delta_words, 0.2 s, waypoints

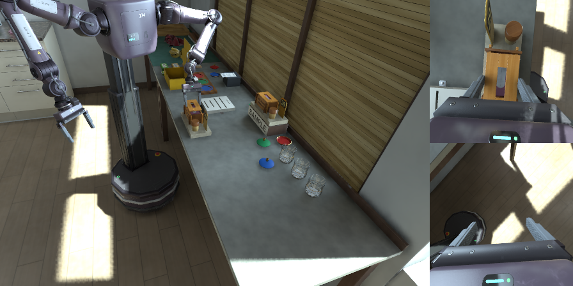R -549 688 918, 33 93 -14, -40 0 -92, 110. L -90 771 1371, 11 94 -32, -95 0 -32, 73. Base. Camera 1691, 3 61 79, 100 -6 0

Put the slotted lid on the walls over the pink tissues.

R right 0 L right 1 near 4 close 5 B500500500
